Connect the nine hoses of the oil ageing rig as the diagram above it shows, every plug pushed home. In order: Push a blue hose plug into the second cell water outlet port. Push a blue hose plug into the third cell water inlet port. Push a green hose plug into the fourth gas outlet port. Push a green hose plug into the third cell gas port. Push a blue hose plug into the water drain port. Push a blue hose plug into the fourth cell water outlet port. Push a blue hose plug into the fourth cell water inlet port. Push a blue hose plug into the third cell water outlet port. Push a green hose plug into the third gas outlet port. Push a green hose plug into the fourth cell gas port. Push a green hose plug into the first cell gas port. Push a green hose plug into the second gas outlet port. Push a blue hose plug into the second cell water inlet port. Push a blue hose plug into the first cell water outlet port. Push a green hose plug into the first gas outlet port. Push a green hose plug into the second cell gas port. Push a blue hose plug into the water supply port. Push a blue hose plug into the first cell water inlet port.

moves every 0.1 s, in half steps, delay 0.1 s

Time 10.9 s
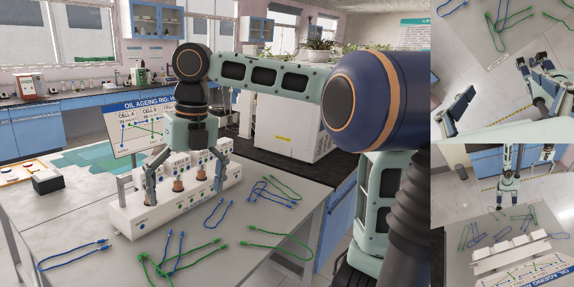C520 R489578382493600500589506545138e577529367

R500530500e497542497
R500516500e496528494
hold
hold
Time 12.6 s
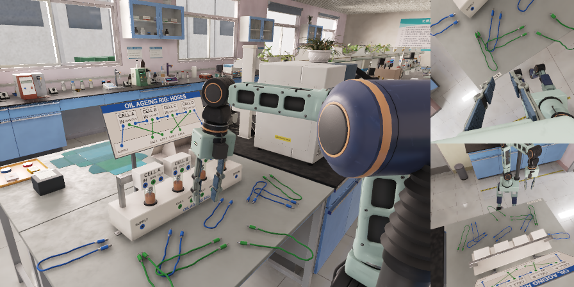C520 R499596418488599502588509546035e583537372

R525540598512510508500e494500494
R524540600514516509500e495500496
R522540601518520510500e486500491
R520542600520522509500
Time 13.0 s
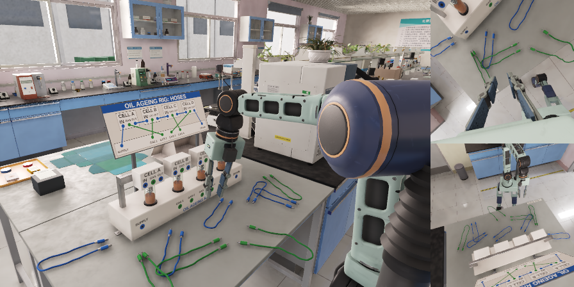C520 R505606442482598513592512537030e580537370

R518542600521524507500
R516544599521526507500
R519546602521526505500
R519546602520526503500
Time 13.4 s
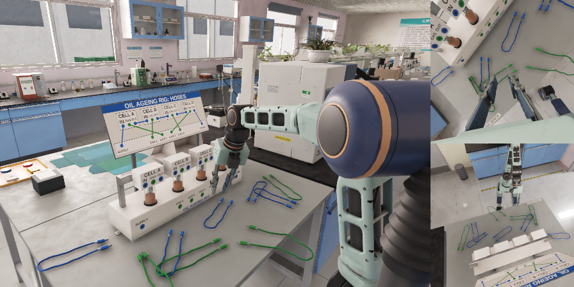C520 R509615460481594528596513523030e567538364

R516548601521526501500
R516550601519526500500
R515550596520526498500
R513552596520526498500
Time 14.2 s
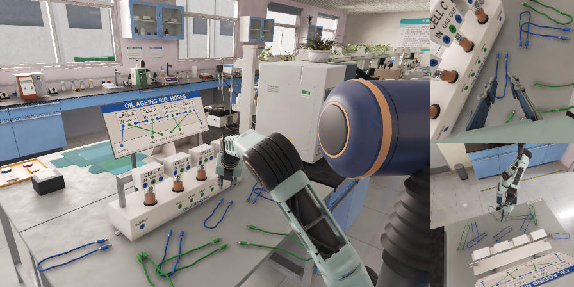C520 R517638505502582557599507487030e527558381

R498564590518524491500
R494568589518524491500
R490568583516520491500
R485568573512514491500e452612553
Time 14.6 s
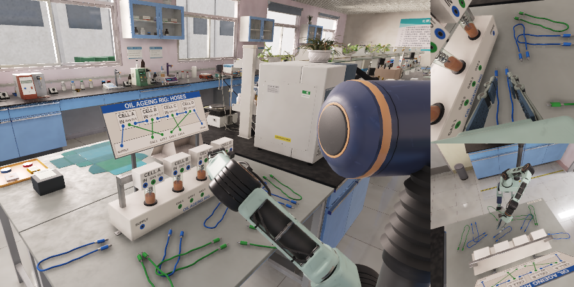C520 R517649523517575564596502472030e515575391

R483566560508510494500
R481560542
R484548528503502499500
R490536516
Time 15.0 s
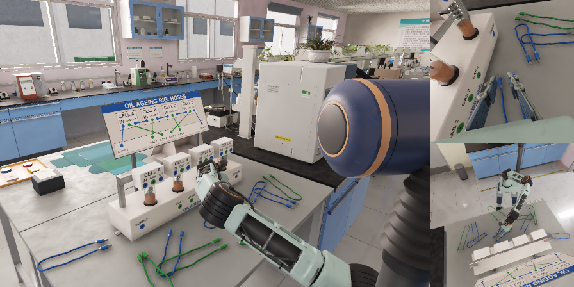C520 R513663535525571566594500466030e508597403

R495524507
hold
hold
hold
R492518504499502502500
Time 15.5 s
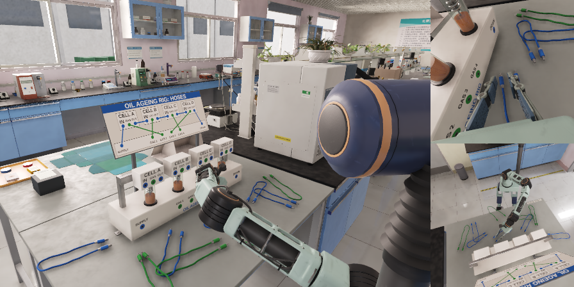C520 R513666536525570567594500466030e508599404

R487534508499506502500
R492542512500506500500
R499538510500504500500
R502528507
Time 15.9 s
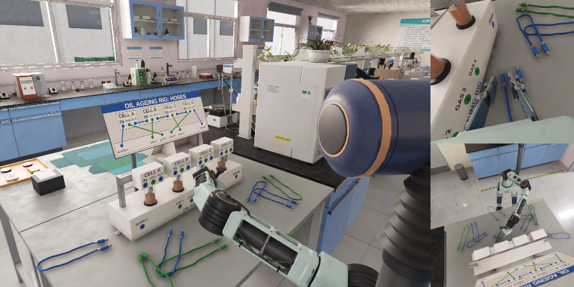C520 R511673538527571566593500462030e507607407

R501520504
hold
hold
R501512503500500500470
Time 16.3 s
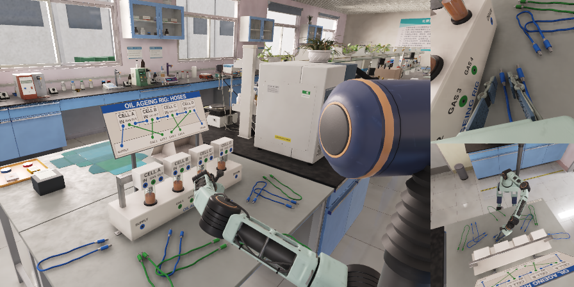C520 R511675538527570566593500462030e507608408

hold
hold
hold
hold
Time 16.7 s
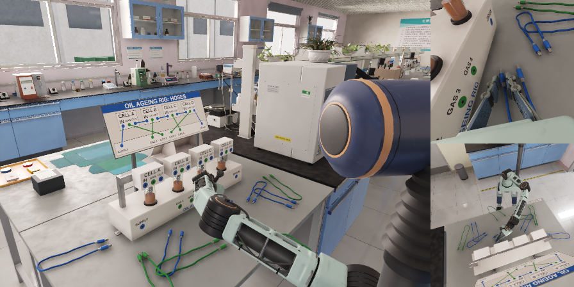C520 R512675538527570566592500462013e507608408

hold
hold
hold
hold
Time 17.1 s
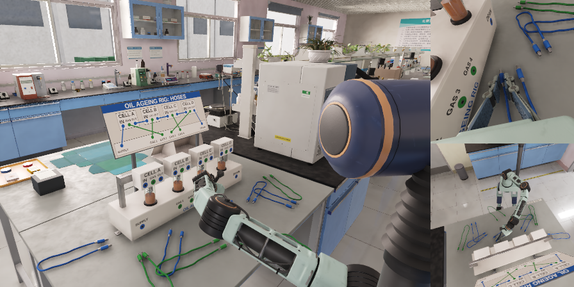C520 R512675538527570566592500462012e507608408

hold
R496492499497498501500
R494470494497496501500
R490442492499488502500
R486430491500476500500
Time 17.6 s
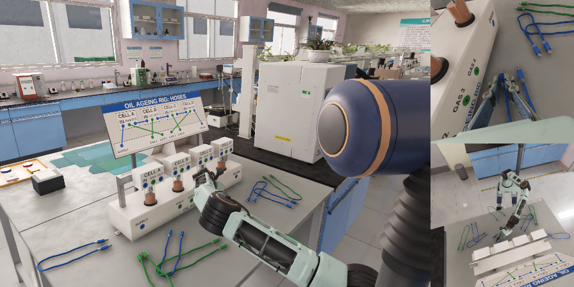C520 R511671538525571566593500464012e508605407

R485430478500464500500
R482434460499454502500
R483438445499450502500
R486446438498448499500
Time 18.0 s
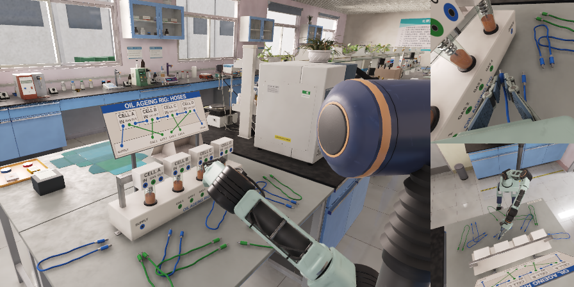C520 R507655530501570571600501498012e519575398

R486450436498448499500
R486448436497448501500
R486444438497448501500
R483440439499448502500
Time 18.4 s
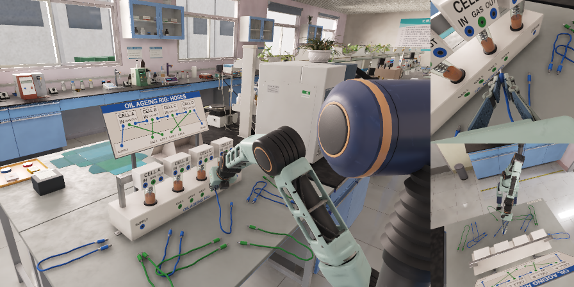C520 R504645517477571567595501531012e539556397

R480438448500450500500e613460499
R479438463500452500500e580478501
R474444489497458501500
R473452512499466502500
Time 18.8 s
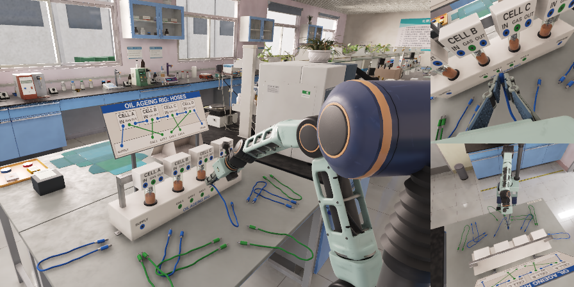C520 R500632507455570555578500563012e563546396

R470470530499478502500
R470484538499488502500
R474494533
R479498522
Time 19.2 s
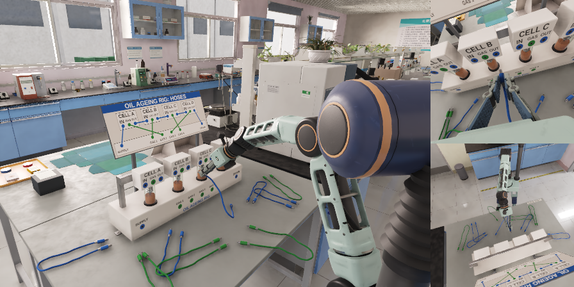C520 R493626513447570547567501574012e565548403

R490500509
R499502504500500500500
hold
hold
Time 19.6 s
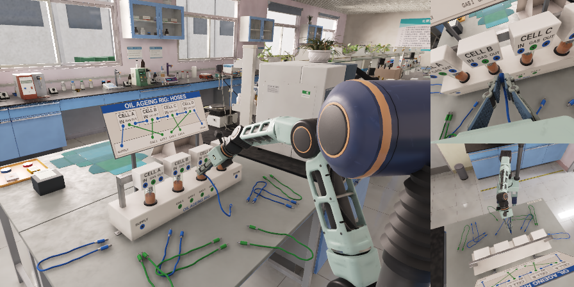C520 R491626515447570547567501574012e563550406

hold
hold
R478498514503500499500
R458496528
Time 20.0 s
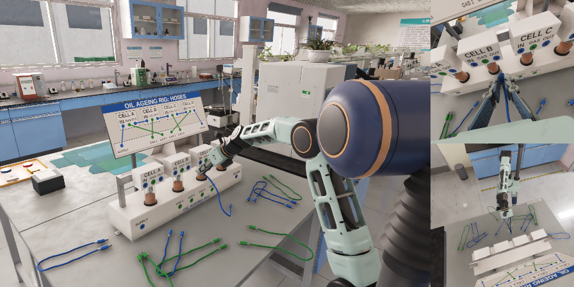C520 R491626515447570547567501574012e563550406

R455500533
R464500530
R475498523502500501500
R480500516504498501500
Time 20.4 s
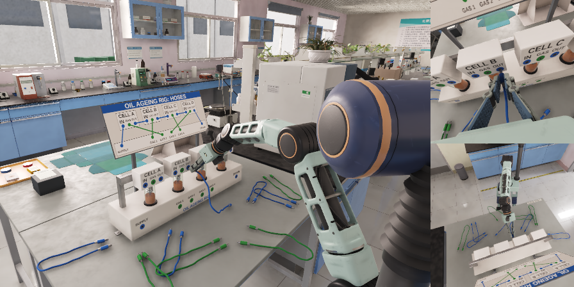C520 R482626522447570548567500574012e557556411

R486500510
R491498507501500503500
hold
hold
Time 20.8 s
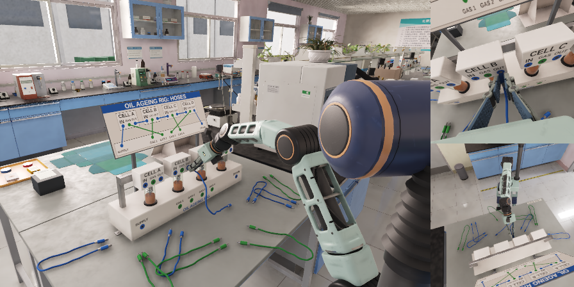C520 R481626523447570547567500574012e555557413

hold
R480498514505500504500
R469498521506500506500
R464496525
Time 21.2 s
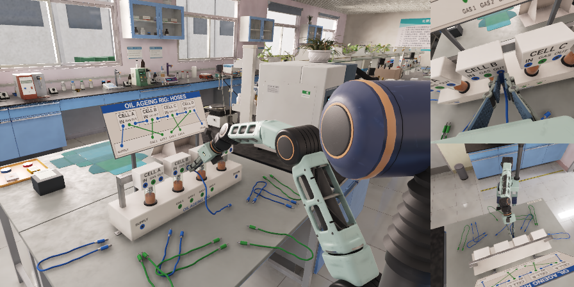C520 R481626523447570547567500575012e555558413

R460498528508502507500
hold
hold
hold
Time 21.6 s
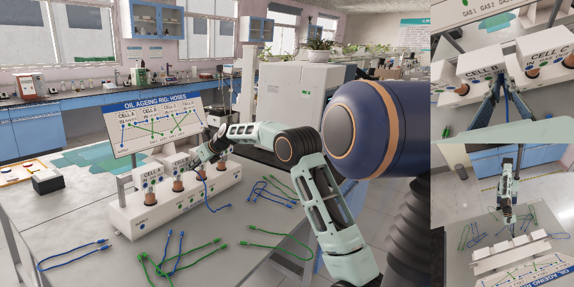C520 R480625524447569549567500574012e554559414

R475500517
R489500507503500503500
R503502497500498500500
R506502496
hold
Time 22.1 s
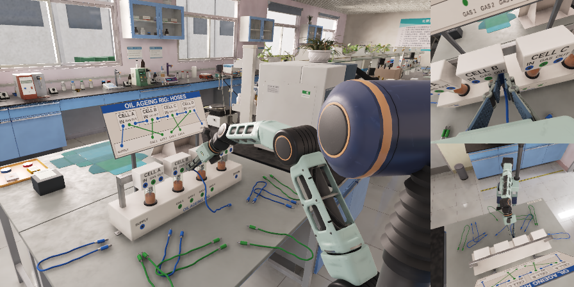C520 R480625524447569549567499574012e555558413

R504502495
R504502495498500499500
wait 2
R503500497500500500512
R501500498
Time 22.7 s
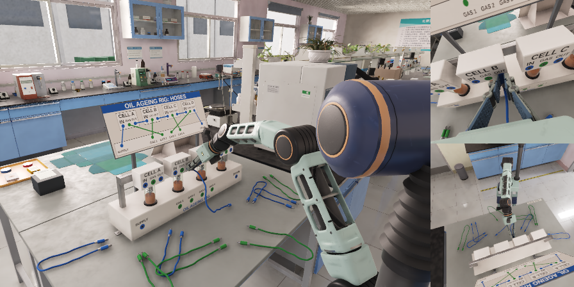C520 R480626524446569549567500574013e555558413

R500498500
hold
hold
hold
R506478496
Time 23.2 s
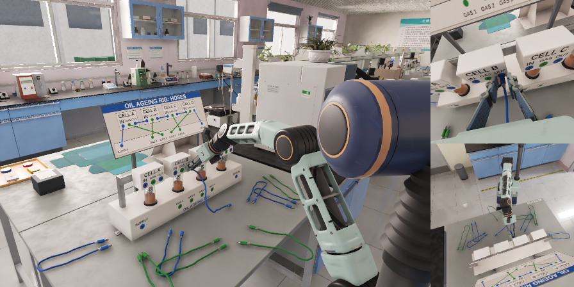C520 R480625524447569549567500574024e555558413

R514454490
R531438483500504500500
R550442479498510499500
R568458475492526499500
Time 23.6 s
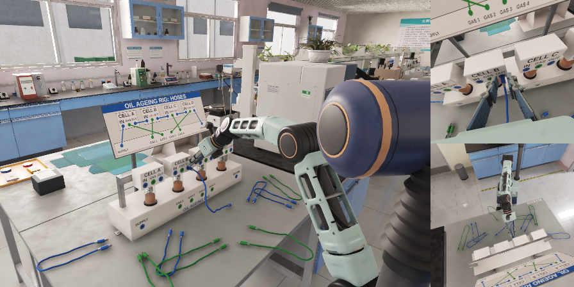C520 R483617522447569550568500573024e557554409

R579478473487542500506
R588502473485552501500
R596522474482560502500
R594544480482564504500
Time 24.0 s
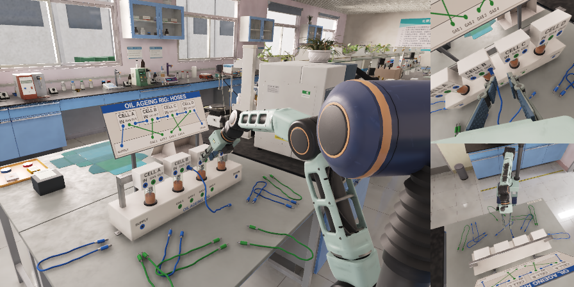C520 R500612517461573557585505552030e559547397

R586558485483564507500
R577574493484564509500
R565582497484562509500
R549588506486560510500e431534516
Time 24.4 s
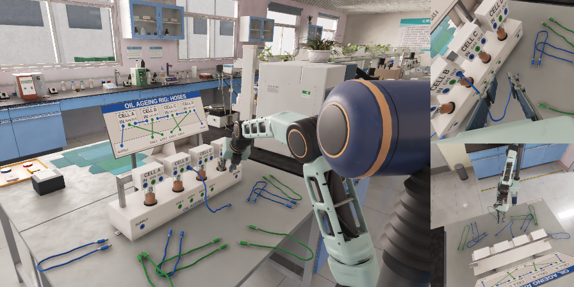C520 R519623513485579560599515506030e555546390

R535592514490558511500
R518590521492548510500
R510584527495536509500
R502574526496520505500
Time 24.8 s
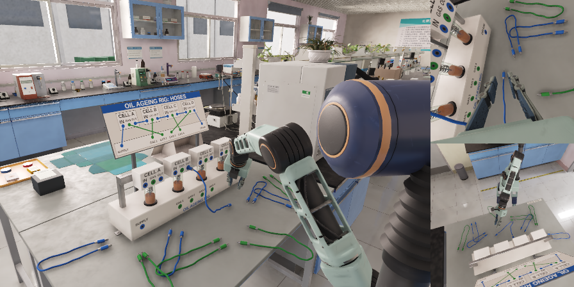C520 R527643516502583556591522464030e541555396

R494560523
R494542517
R494528511502500501500
R499514504
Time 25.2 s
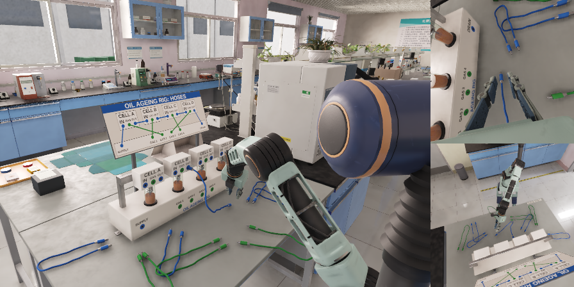C520 R526656521505584554587523456030e535563403

hold
hold
hold
hold
R493518508496502501500
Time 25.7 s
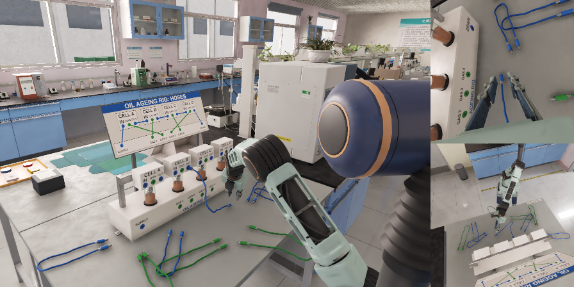C520 R526658521505584554587523456030e534563404

R486536514493504502500
R483552519490508503500
R485552520492510504500
R488548515495506502500
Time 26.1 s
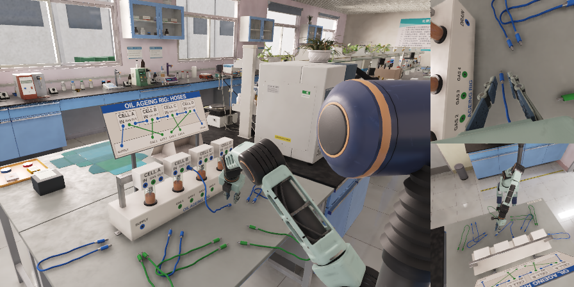C520 R524664524506586550585522452030e532569409

R494540511
R497526508
R498518506
hold
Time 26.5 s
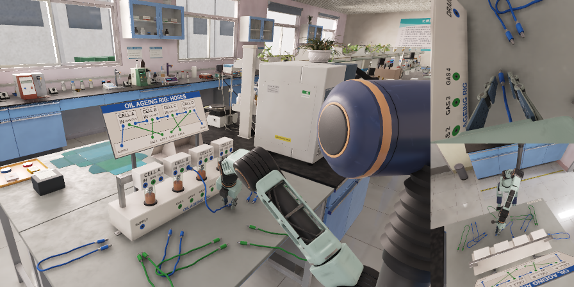C520 R522673527507588548583522449030e530576414

R500506500500500500470
hold
hold
hold
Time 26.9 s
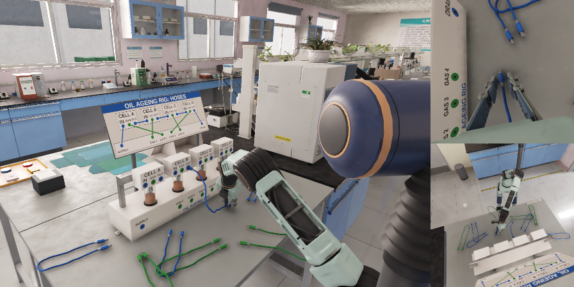C520 R522674527507588548583521449022e530576415

R499500502
hold
hold
hold
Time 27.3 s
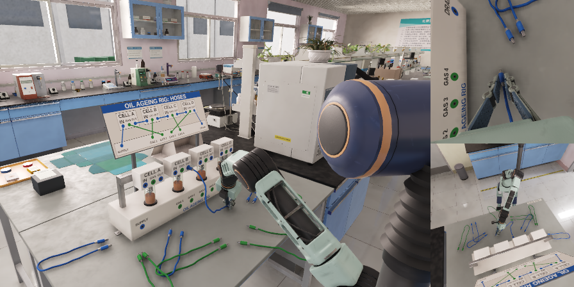C520 R522674527507588548583522449012e530576415

R502476494497498501500
R507452487497492501500
R514436486500476500500
R517434487503460497500
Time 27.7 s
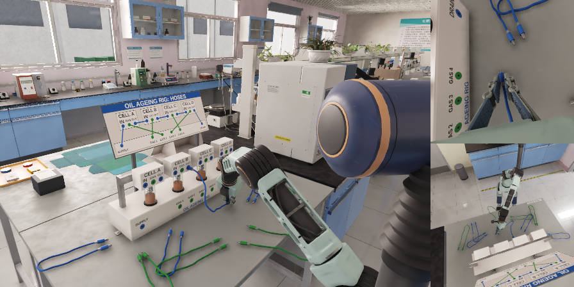C520 R522669526505588547584522451012e532573413

R522428491506448496500
R522424493510440497500
R519422500516436497500
R511420504522436499500
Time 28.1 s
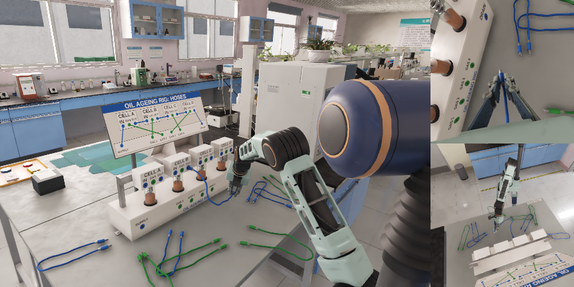C520 R526654524489586551597521486012e550558410

R491428507523438500500
R469436510528440499500
R448448509530442498500
R439454506532442499500
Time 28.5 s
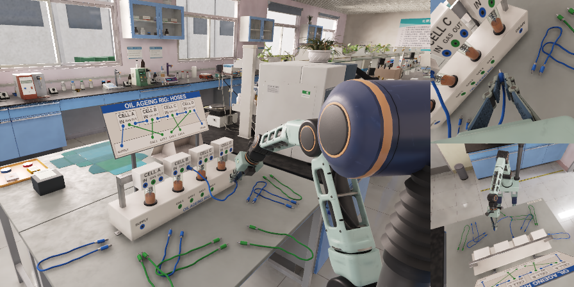C520 R525639525466576555592517534012e570551409

R435460505530448500500
R435464503525456500500
R437474505518472498500
R445482512510488497500
